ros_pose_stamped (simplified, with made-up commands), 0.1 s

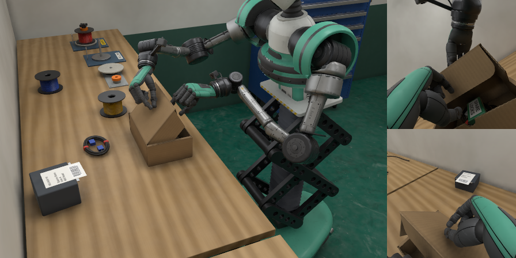R 566 9 163, -23 59 -77, 92 39 1, 0, tips 15 40 124, 16 56 125, 6 43 74, -10 40 66, -21 39 59. L 477 7 131, 70 2 -72, -71 -4 -70, 18, tips 15 -23 125, 15 -69 125, 7 -44 74, -10 -40 66, -22 -39 59. Base. Camera 844 1129 768, -30 -80 -52, -93 36 0
right_pose: {position: {x: 0.5665, y: 0.0090, z: 0.1634}, orientation: {x: -0.519, y: -0.786, z: -0.192, w: 0.276}}
right_gripper: {position: 0.0000}
right_thumb: {thumb_x: 0.0151, thumb_y: 0.0403, thumb_z: 0.1239}
right_index: {index_x: 0.0162, index_y: 0.0563, index_z: 0.1254}
right_middle: {middle_x: 0.0065, middle_y: 0.0433, middle_z: 0.0743}
right_ring: {ring_x: -0.0096, ring_y: 0.0401, ring_z: 0.0658}
right_little: {little_x: -0.0212, little_y: 0.0389, little_z: 0.0592}
left_pose: {position: {x: 0.4770, y: 0.0069, z: 0.1311}, orientation: {x: -0.670, y: 0.639, z: -0.267, w: 0.267}}
left_gripper: {position: 0.0185}
left_thumb: {thumb_x: 0.0150, thumb_y: -0.0231, thumb_z: 0.1247}
left_index: {index_x: 0.0151, index_y: -0.0692, index_z: 0.1254}
left_middle: {middle_x: 0.0066, middle_y: -0.0440, middle_z: 0.0744}
left_ring: {ring_x: -0.0097, ring_y: -0.0401, ring_z: 0.0660}
left_little: {little_x: -0.0215, little_y: -0.0391, little_z: 0.0593}
base: {forward: 0.0000, left: 0.0000, turn_left: 0.000}

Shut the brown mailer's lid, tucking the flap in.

right_pose: {position: {x: 0.5629, y: 0.0104, z: 0.1600}, orientation: {x: -0.519, y: -0.786, z: -0.191, w: 0.276}}
right_gripper: {position: 0.0061}
right_thumb: {thumb_x: 0.0151, thumb_y: 0.0291, thumb_z: 0.1263}
right_index: {index_x: 0.0164, index_y: 0.0564, index_z: 0.1259}
right_middle: {middle_x: 0.0065, middle_y: 0.0432, middle_z: 0.0744}
right_ring: {ring_x: -0.0096, ring_y: 0.0402, ring_z: 0.0660}
right_little: {little_x: -0.0214, little_y: 0.0391, little_z: 0.0593}
left_pose: {position: {x: 0.4750, y: 0.0067, z: 0.1298}, orientation: {x: -0.666, y: 0.643, z: -0.267, w: 0.269}}
left_gripper: {position: 0.0220}
left_thumb: {thumb_x: 0.0150, thumb_y: -0.0230, thumb_z: 0.1247}
left_index: {index_x: 0.0141, index_y: -0.0772, index_z: 0.1264}
left_ring: {ring_x: -0.0097, ring_y: -0.0400, ring_z: 0.0660}
left_little: {little_x: -0.0213, little_y: -0.0396, little_z: 0.0586}
base: {forward: 0.0000, left: 0.0001, turn_left: 0.000}
